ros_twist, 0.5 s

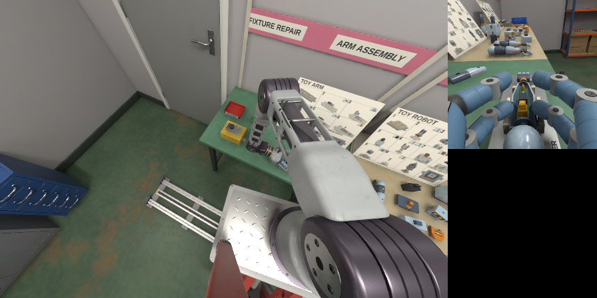R 483 -86 810, -17 -98 -10, -99 17 -1, 21, tips 18 -18 147, 18 18 147, -18 18 147, -18 -18 147. Base. Camera 102 208 1573, 42 13 -90, 29 -96 0

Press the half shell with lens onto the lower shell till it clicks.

twist: {linear: {x: 0.042, y: -0.082, z: 0.053}, angular: {x: 0.17, y: 0.01, z: 0.72}}
gripper: {position: 0.042}
thumb: {thumb_x: 0.000, thumb_y: -0.023, thumb_z: 0.000}
index: {index_x: 0.000, index_y: 0.021, index_z: 0.000}
middle: {middle_x: 0.000, middle_y: 0.021, middle_z: 0.000}
ring: {ring_x: 0.000, ring_y: -0.021, ring_z: 0.001}
cmd_vel: {linear: {x: 0.000, y: 0.000}, angular: {z: 0.000}}
